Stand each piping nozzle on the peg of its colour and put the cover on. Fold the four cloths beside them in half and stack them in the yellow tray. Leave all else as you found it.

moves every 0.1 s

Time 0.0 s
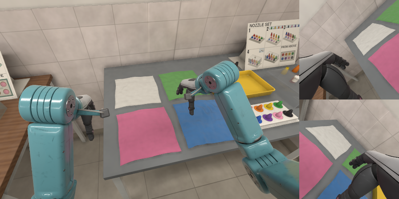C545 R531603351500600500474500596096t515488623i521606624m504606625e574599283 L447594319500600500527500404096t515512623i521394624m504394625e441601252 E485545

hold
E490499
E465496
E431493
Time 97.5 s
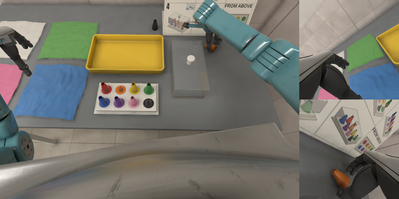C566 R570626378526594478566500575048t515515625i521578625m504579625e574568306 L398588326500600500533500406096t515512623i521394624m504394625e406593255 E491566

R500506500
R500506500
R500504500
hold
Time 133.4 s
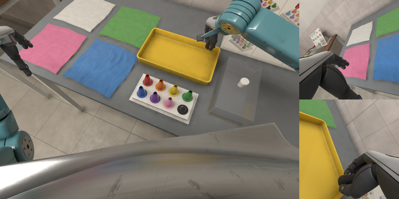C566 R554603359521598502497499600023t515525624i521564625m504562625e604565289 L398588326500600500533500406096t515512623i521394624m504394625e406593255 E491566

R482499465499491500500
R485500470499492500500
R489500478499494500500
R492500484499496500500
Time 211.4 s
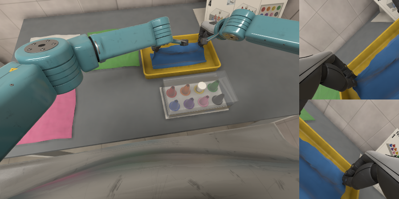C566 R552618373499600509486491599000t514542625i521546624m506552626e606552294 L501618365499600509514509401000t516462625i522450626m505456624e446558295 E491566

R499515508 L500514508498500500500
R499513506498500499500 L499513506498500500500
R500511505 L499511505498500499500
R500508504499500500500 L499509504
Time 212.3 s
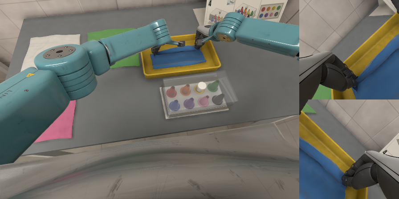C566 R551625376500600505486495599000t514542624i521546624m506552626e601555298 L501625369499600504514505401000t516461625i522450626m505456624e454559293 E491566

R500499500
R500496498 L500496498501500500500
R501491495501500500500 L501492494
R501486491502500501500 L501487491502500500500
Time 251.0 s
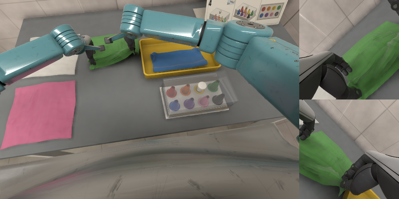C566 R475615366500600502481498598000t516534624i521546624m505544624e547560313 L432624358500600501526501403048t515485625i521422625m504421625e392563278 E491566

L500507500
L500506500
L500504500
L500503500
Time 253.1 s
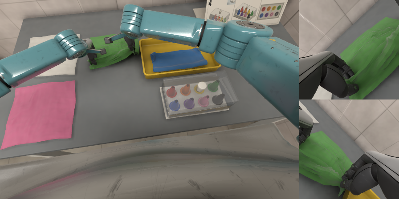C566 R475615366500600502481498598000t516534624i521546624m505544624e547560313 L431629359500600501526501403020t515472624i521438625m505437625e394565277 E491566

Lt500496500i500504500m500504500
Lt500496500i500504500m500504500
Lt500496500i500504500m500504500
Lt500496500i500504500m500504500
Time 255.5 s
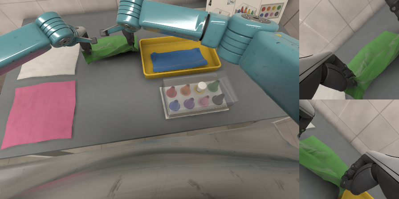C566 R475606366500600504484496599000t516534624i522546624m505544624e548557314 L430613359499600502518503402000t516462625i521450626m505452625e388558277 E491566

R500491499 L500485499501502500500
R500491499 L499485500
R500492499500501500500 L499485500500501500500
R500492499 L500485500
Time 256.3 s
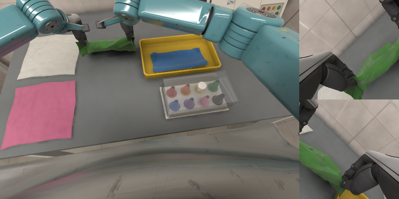C566 R475599365500600504485496599000t516534624i522546624m505544624e549554315 L430601358499600503515504401000t516462625i521450626m505452625e386553277 E491566

R500494500500501501500 L500489500
R500496500 L500492500e498493501
R500497500 L500495500500501500500
hold
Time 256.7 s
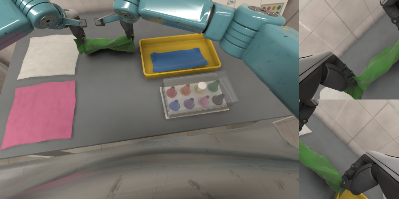C566 R475597365499600504486496599000t516534624i522546624m505544624e549554315 L430598358499600504514504401000t516462625i521450626m505452625e385551277 E491566

hold
hold
R501495499 L500494499
R501488497 L501488497501500500500
R501481496e502488504 L501481496
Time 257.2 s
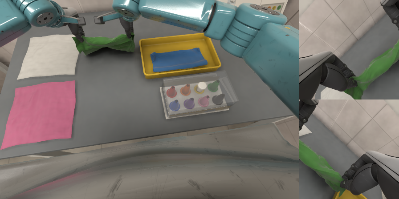C566 R475595364499600504486496599000t516534624i522546624m505544624e549553315 L430595358499600504514504401000t516462625i521450626m505452625e384550277 E491566

R500477496 L501477495
R501475496 L500475496
R501475495 L501475496
R502475495501500500500 L502475495
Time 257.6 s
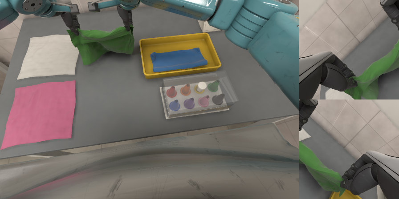C566 R475585362499600504486496599000t516534624i522546624m505544624e550547317 L431585356499600505514505401000t516462625i521450626m505452625e383546277 E491566

R504476494 L505476494
R508477493 L507477493
R510479492 L511478492500500500500
R513480492 L513479492
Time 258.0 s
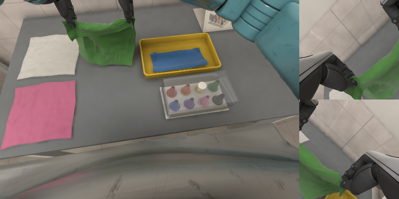C566 R478575360499600505486495599000t516534624i522546624m505544624e553544318 L434575353499600505514505401000t516462625i521450626m505452625e383542278 E491566

R515481492 L515481492e505489507
R517483492 L517484492e507490508
R518485492 L519485493e509492509
R521488494 L521488494e511493510
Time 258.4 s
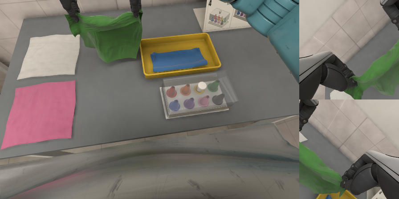C566 R485568356499600505486495599000t516534624i522546624m505544624e559541318 L441568350499600505514505401000t516462625i521450626m505452625e386538282 E491566

R523492496 L523492495
R525496497 L525496496
R525499498e524498497 L525498498
R525500498 L525500498
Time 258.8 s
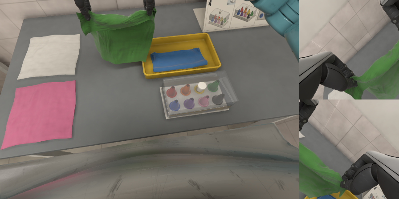C566 R496565355499600505486495599000t516534624i522546624m505544624e569540317 L451565348499600505514505401000t516462625i521450626m505452625e392537287 E491566

R525500498 L525501498
R526500498 L526500499
R526501499 L526500499
R525501499 L526501499
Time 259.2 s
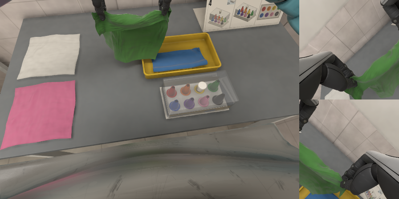C566 R505565354499600505486495599000t516534624i522546624m505544624e580541314 L461565348499600505514505401000t516462625i521450626m505452625e401537292 E491566

R525501499 L525501498e519496509
R525500498 L525500498
R526501498 L525500498
R526501499 L525501499
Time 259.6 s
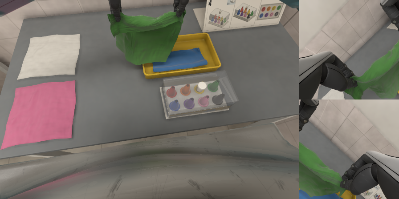C566 R518566353499600505486495599000t516534624i522546624m505544624e590542310 L473566347499600505514505401000t516462625i521450626m505452625e409536296 E491566

R525500499 L525501499
R525500498 L526500498
R525501498 L526500498
R526501499 L525500498
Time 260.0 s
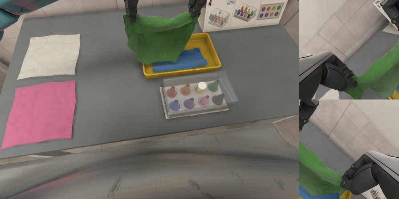C566 R528566353499600505486495599000t516534624i522546624m505544624e599542304 L484566346499600504514505401000t516462625i521450626m505452625e419536299 E491566

R525500499 L525501499
R525500498 L525501499
R525501498e520494482 L525501498501500500500
R526501499 L526500498e523494502
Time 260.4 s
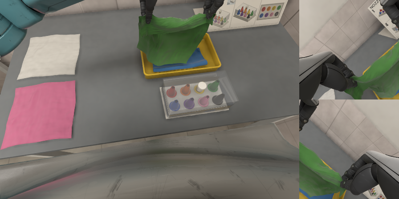C566 R538566352499600505486495599000t516534624i522546624m505544624e608540296 L493566346499600505514505401000t516462625i521450626m505452625e429535300 E491566

R525500499 L525500498e522489502
R523500498 L523500499e519485501
R520500499 L520501499e516485500
R515500499 L515500499e513488500
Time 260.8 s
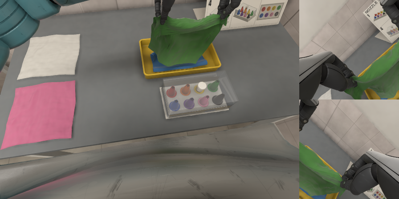C566 R549566351499600505486495599000t516534624i522546624m505544624e614539289 L505566345499600505514505401000t516462625i521450626m505452625e438530301 E491566

R510501500 L510500499e509492500
R505500500 Le505495500
hold
hold
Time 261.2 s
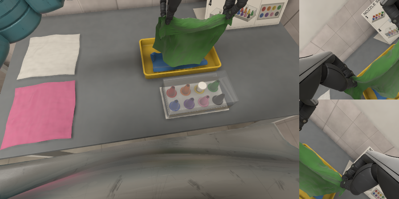C566 R552566351499600505486495599000t516534624i522546624m505544624e616538287 L507566345499600505514505401000t516462625i521450626m505452625e440527301 E491566

L500500500
hold
hold
hold
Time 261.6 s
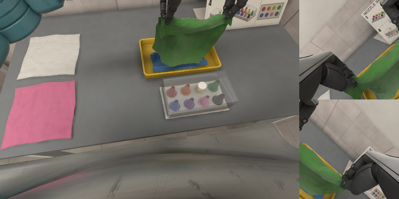C566 R552566351499600505486495599000t516534624i522546624m505544624e616538287 L507566345499600505514505401000t516462625i521450626m505452625e440527301 E491566

hold
hold
hold
hold
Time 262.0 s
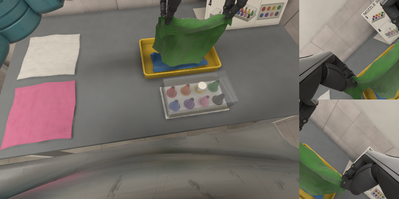C566 R552566351499600505486495599000t516534624i522546624m505544624e616538287 L507566345499600505514505401000t516462625i521450626m505452625e440527301 E491566

hold
hold
hold
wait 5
L500502500
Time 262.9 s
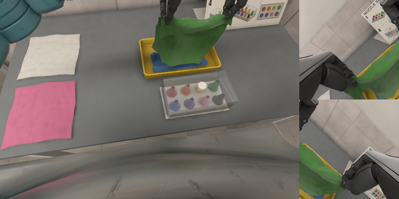C566 R552566351499600505486495599000t516534624i522546624m505544624e616538287 L507566345499600505514505401000t516462625i521450626m505452625e440527301 E491566

R501501501 L500504501e500496500
L499506501e499494500
R501501501 L499506501e499495500
R501500501 L499507501e499499500
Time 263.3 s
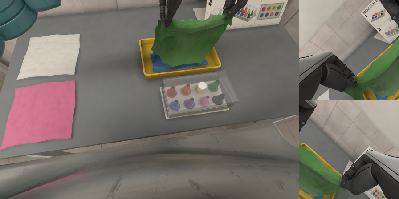C566 R552566352499600505486495599000t516534624i522546624m505544624e616538287 L507568345499600505514505401000t516462625i521450626m505452625e439525301 E491566

R501501502 L499508501
R501501502 L499508501
R501501501 L500508501
R502500501 L500507502
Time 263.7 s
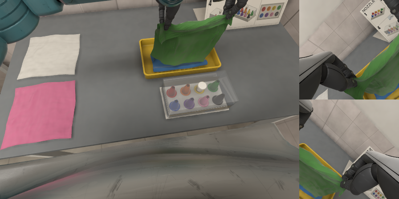C566 R553567352499600505486495599000t516534624i522546624m505544624e616538287 L507572346499600505514505401000t516462625i521450626m505452625e439527301 E491566

R502500501 L500507501
R501501501 L499507501
R501501501 L499506501
L499504501
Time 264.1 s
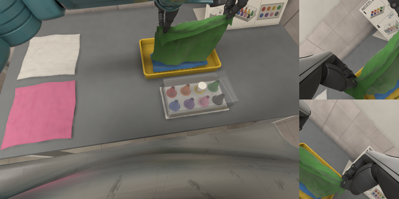C566 R553567353499600505486495599000t516534624i522546624m505544624e616538286 L507575346499600505514505401000t516462625i521450626m505452625e439529301 E491566

R500500501 L500503500
hold
hold
hold
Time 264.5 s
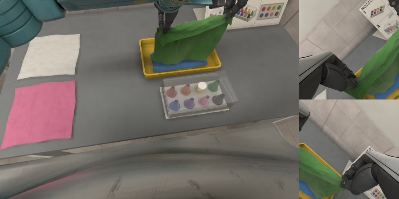C566 R553567353499600505486495599000t516534624i522546624m505544624e616538287 L507575346499600505514505401000t516462625i521450626m505452625e439529301 E491566

hold
hold
hold
hold
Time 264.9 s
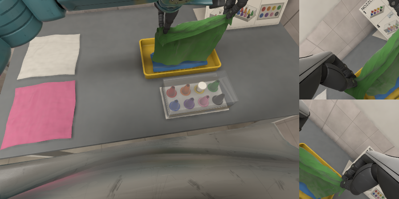C566 R553567353499600505486495599000t516534624i522546624m505544624e616538287 L507575346499600505514505401000t516462625i521450626m505452625e439529301 E491566

hold
hold
hold
R501501498 L500502499
R501503496 L500505497
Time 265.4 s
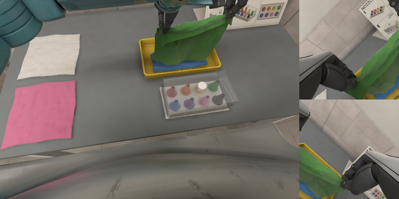C566 R553567353499600505486495599000t516534624i522546624m505544624e617538286 L507576346499600505514505401000t516462625i521450626m505452625e439529301 E491566

R501504494 L501508495
R501505493 L501509495
R502506494 L501509494
R502508496 L501510494
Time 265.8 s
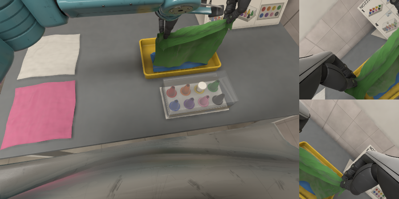C566 R554569350499600505486495599000t516534624i522546624m505544624e618538284 L507579344499600505514505401000t516462625i521450626m505452625e439531301 E491566

R501509499 L501511496
R500509502 L501511498
R499508504 L500511500
R499508505 L499511502
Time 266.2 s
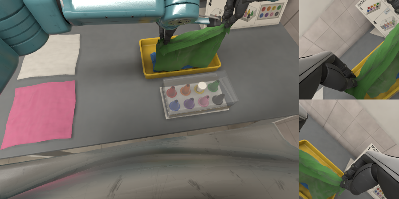C566 R554573350499600505486495599000t516534624i522546624m505544624e618539284 L508583343499600505514505401000t516462625i521450626m505452625e439534301 E491566

R499507506501500500500 L499510505
R499506507 L499509506
R499506507 L499508507
R500506507501500500500 L498508508501500500500
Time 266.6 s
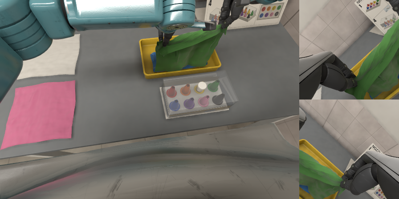C566 R553576353499600506486494599000t516534624i522546624m505544624e617541285 L507587345499600505514505401000t516462625i521450626m505452625e439536300 E491566

R499506507 L499507509e501509499
R499507507 L499507509e502510499
R499507507 L498508508501500500500e501509499
R499506507501500500500 L498508508
